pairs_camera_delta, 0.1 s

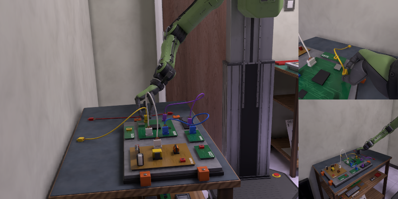R -15 69 1354, 7 98 -21, -99 4 -12, 6, tips 20 31 124, 22 59 125, 6 45 63, -10 44 56. Base. Camera 1271, -5 -96 -27

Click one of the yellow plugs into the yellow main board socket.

position x=+2 y=+1 z=+1 rotation rx=+1.7 ry=+5.4 rz=+0.8 grip=-6 thumb thumb_x=+4 thumb_y=+23 thumb_z=-8 index index_x=-3 index_y=-22 index_z=-11 middle middle_x=+0 middle_y=+0 middle_z=+0 ring ring_x=+0 ring_y=+0 ring_z=+0 | base forward=+0 left=+0 turn_left=+0.0
